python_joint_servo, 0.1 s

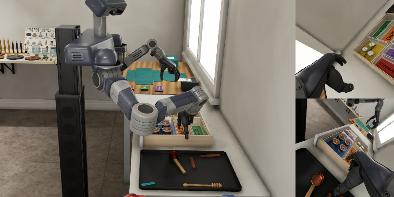R joints 55 75 -88 94 109 -76 -66, 417 -148 897, 0 1 -100, -19 98 1, 70, tips 15 -11 123, 15 104 124, 6 43 74, -10 40 66, -22 39 59. L joints 93 62 -58 106 77 -90 -15, 397 421 983, 0 0 -100, -97 26 0, 70, tips 15 -4 124, 24 -89 126, 6 -89 125, -10 -40 66, -21 -39 60. Torso joints 541. Base. Camera 211 -1525 1531, 3 94 -33, 100 -2 2
right.servo_j([0.966, 1.314, -1.542, 1.645, 1.905, -1.325, -1.153])
right.gripper.move(0.070)
right.move_thumb(0.015, -0.011, 0.123)
right.move_index(0.015, 0.104, 0.124)
right.move_middle(0.006, 0.043, 0.074)
right.move_ring(-0.010, 0.040, 0.066)
right.move_little(-0.022, 0.039, 0.059)
left.servo_j([1.628, 1.078, -1.011, 1.846, 1.349, -1.564, -0.261])
left.gripper.move(0.070)
left.move_thumb(0.015, -0.004, 0.124)
left.move_index(0.024, -0.089, 0.126)
left.move_middle(0.006, -0.089, 0.125)
left.move_ring(-0.010, -0.040, 0.066)
left.move_little(-0.021, -0.039, 0.060)
torso.move(0.541)
base.move(0.000, 0.000, 0.000)

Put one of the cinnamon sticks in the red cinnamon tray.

right.servo_j([1.042, 1.320, -1.526, 1.562, 1.919, -1.371, -1.224])
right.move_thumb(0.015, -0.011, 0.124)
left.servo_j([1.628, 1.077, -1.012, 1.846, 1.347, -1.564, -0.261])
left.gripper.move(0.071)
left.move_middle(0.006, -0.090, 0.125)
